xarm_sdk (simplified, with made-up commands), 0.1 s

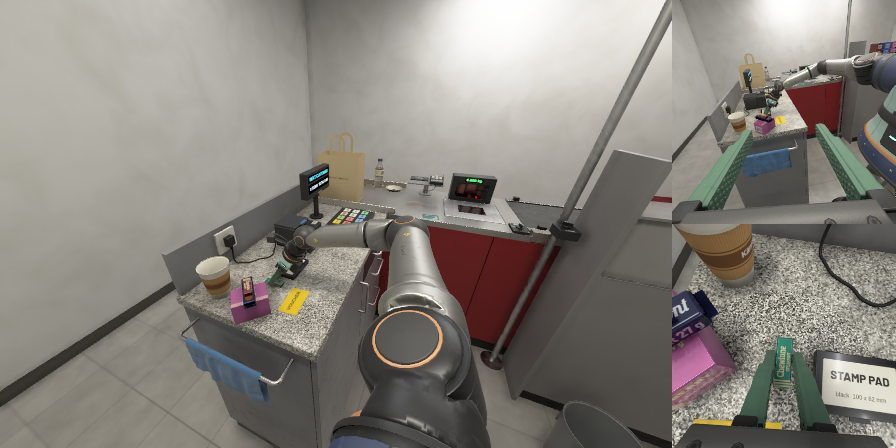R 493 -550 21, 57 4 -82, 6 -100 -1, 22. L 427 90 312, -14 -98 -17, -99 14 -2, 80. Camera 75 -85 529, 34 -82 -45, -92 -38 0
right.set_servo_cartesian([493.1, -549.7, 21.3, -179.4, -34.7, 3.2])
right.set_gripper_position(233)
left.set_servo_cartesian([426.8, 89.8, 311.7, -173.9, -80.3, -104.2])
left.set_gripper_position(850)

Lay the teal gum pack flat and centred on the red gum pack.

right.set_servo_cartesian([493.1, -549.8, 21.4, -179.4, -34.7, 3.1])
right.set_gripper_position(201)
